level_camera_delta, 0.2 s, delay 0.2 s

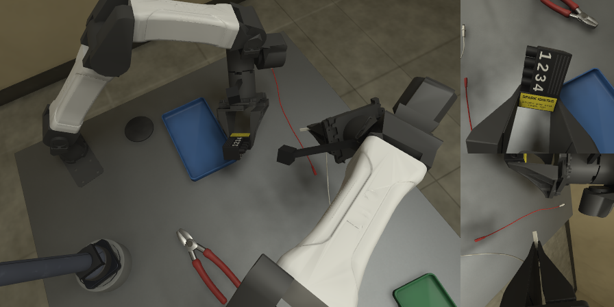R 118 516 290, -19 70 69, -26 -71 66, 4. L -19 594 309, 4 71 -70, -97 20 15, 44. Camera 1432, -7 90 43, 100 7 0

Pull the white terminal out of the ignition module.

R500500500500500500496 L499502501502500501490
